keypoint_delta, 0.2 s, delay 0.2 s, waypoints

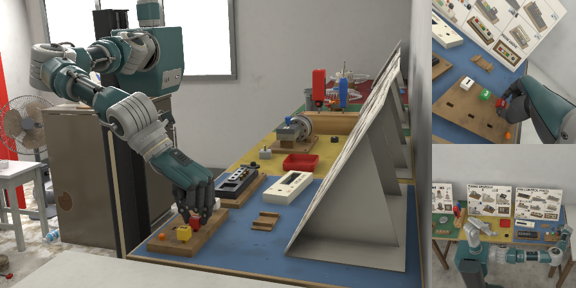R -57 339 793, 1 100 1, 93 0 -37, 6, tips 15 31 124, 16 61 126, 7 44 70, -10 40 61, -21 40 55. Camera 383, -1 24 97, 100 6 0

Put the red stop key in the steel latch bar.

R503473505504500496492501501t501513496i502489496m500500494r500501495l499501496
